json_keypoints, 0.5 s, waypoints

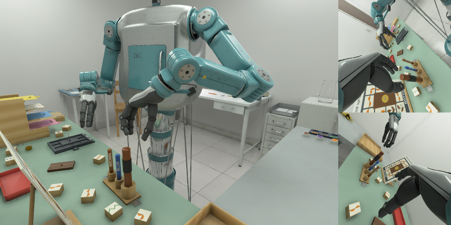R 376 -79 172, 31 17 -93, 64 69 34, 96, tips 15 -12 123, 21 106 124, 4 106 125. L 421 189 211, 31 -5 -95, 3 100 -5, 40, tips 15 -19 125, 24 -74 125, 6 -74 125. Base. Camera 803 512 417, -83 -48 -28, -50 87 1
{"right": {"points": [338.8, -99.6, 284.1, 338.9, -118.5, 152.1, 413.3, -38.9, 191.7], "thumb": [15.0, -12.1, 123.1], "index": [21.2, 105.7, 124.2], "middle": [4.1, 106.4, 125.3]}, "left": {"points": [383.9, 195.5, 324.8, 421.7, 219.3, 209.4, 420.2, 159.4, 212.2], "thumb": [15.0, -19.1, 124.8], "index": [23.6, -73.9, 125.2], "middle": [6.1, -74.3, 125.0]}, "base": [0.0, 0.0, 0.000]}

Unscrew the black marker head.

{"right": {"thumb": [15.0, -12.0, 123.1], "index": [21.2, 105.6, 124.3], "middle": [4.0, 106.3, 125.3]}, "left": {"points": [414.2, 179.5, 315.8, 446.6, 197.7, 198.1, 419.2, 146.4, 196.9], "thumb": [15.0, -20.1, 123.8], "index": [23.6, -72.9, 125.2], "middle": [5.9, -73.9, 125.4]}, "base": [-0.2, 0.1, 0.000]}
